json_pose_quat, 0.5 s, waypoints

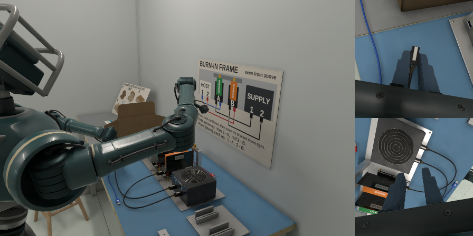R 566 -162 289, -1 -1 -100, -97 -26 1, 26. L 524 266 81, 47 42 -78, 67 -74 1, 14. Base. Camera -122 -772 669, 69 66 -31, 69 -72 0
{"right": {"position": [0.566, -0.162, 0.289], "rotation": [0.006, 0.793, -0.609, 0.000], "gripper": 0.026}, "left": {"position": [0.524, 0.266, 0.081], "rotation": [0.117, -0.879, -0.340, -0.314], "gripper": 0.014}, "base": [0.000, 0.000, 0.000]}

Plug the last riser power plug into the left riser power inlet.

{"right": {"position": [0.566, -0.163, 0.289]}, "left": {"position": [0.554, 0.204, 0.079], "rotation": [0.016, -0.941, -0.076, -0.329], "gripper": 0.000}}
